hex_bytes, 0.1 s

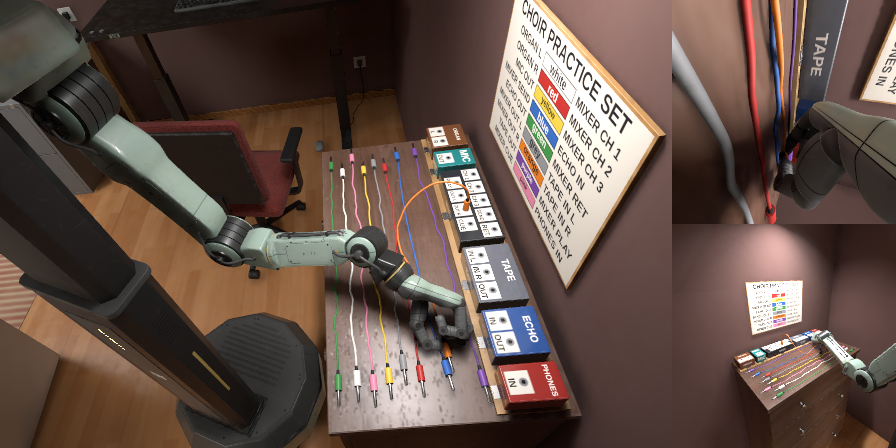R 124 790 320, 9 56 -83, 100 -2 9, 0, tips 20 42 128, 24 68 131, 8 53 82, -13 49 74. Base. Camera 797, -9 76 65, 99 12 0

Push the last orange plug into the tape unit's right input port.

800800800800800800FFF8008008008008008008008007EF800800800800800800
